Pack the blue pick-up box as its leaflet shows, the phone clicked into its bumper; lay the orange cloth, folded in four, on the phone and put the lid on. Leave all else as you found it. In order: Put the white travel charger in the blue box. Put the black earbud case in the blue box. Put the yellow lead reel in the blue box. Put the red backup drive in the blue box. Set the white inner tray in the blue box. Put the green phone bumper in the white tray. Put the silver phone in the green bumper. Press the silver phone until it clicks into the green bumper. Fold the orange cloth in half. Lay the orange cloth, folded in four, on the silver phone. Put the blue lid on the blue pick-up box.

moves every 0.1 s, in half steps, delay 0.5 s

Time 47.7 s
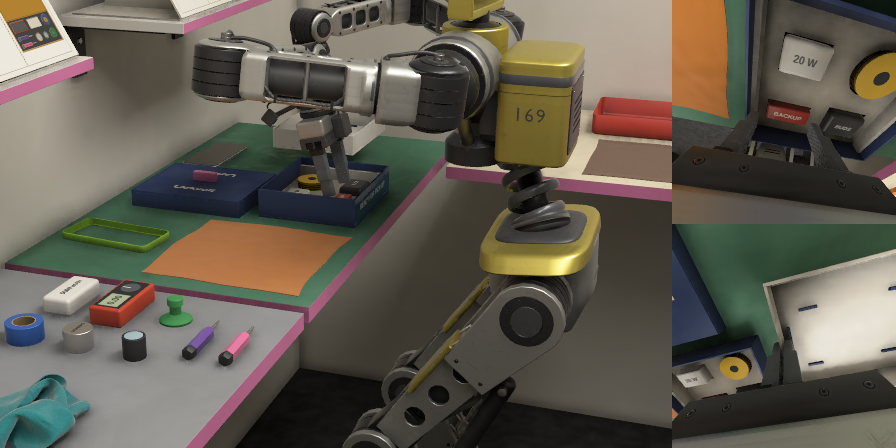C520 R491643755501600500534499594002e542584806 L503646699525596492532500595069e464583637

R518496400 L400508466499504497500
R512494399501498503500 L399510468503504504500e500500496
R503494402503498504500 L397510471504504509500e501496494
R491494411 L395510470505504516500e502494496
R482498424503500504500e468490425 L394512469508504523500e500494491
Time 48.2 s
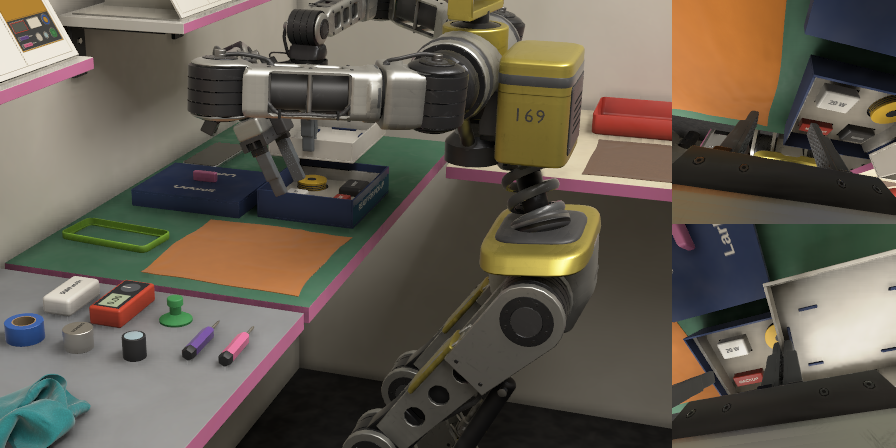C520 R492639728501600502533498594002e522580792 L483643687542590486534498594078e464587623

R479502450e479496447 L392512468509502530500
R483502473 L393508467512502536500
R491506491 L403512465513504539500
L413510467514504537500
L442506473509502530500
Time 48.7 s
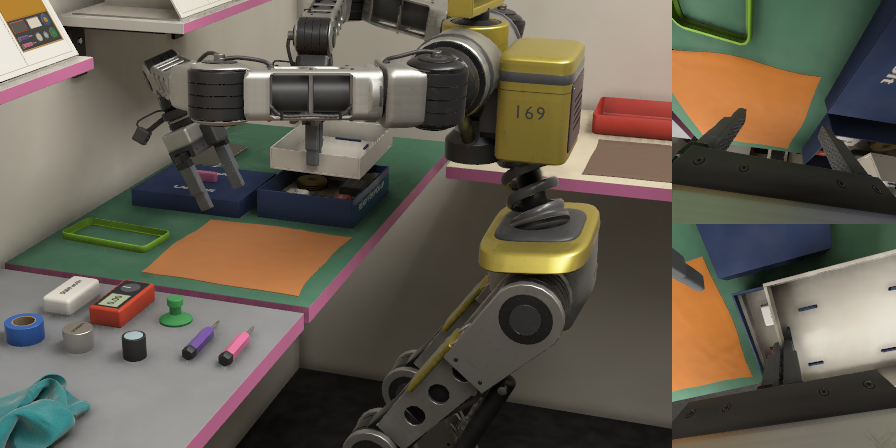C520 R494638704499600504532496595002e507577770 L458645679540591487536497593101e464587620

R500500500 L467504482506500519500
L486502492503500511500
hold
hold
hold
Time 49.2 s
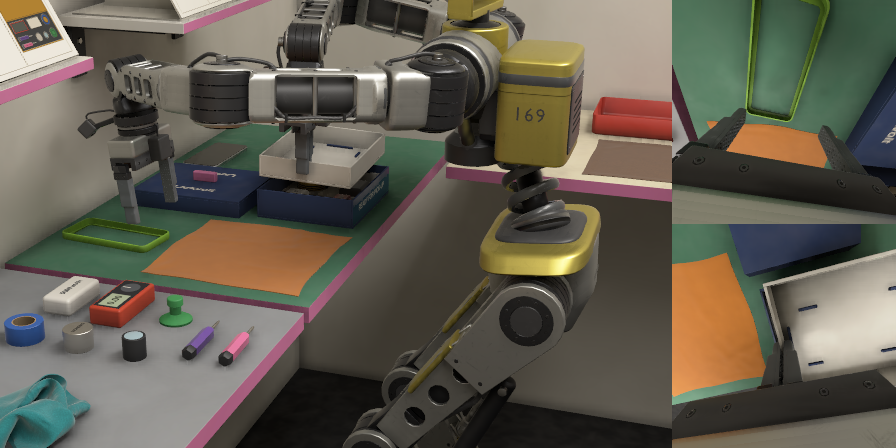C520 R490639694498600505532496595002e504577762 L428648669509600497540499592101e466587613

L500500500
hold
hold
R501516498502500501500 L485518508
R505528496 L467534514
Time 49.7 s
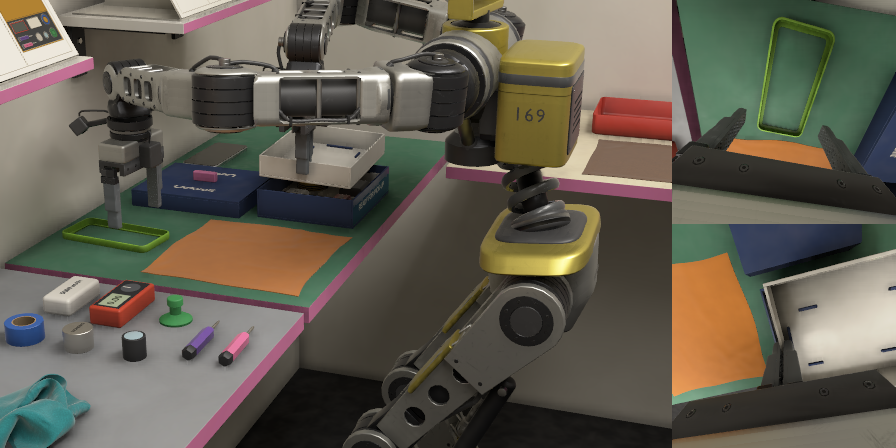C520 R490639694498600505532496595002e504577762 L424649667500600500540500592101e467587609

R507524492 L464540517
R507510490 L466534516
R506504494 L475528512
L482520508500500500500
R500500500 L489510503
hold
L500500500
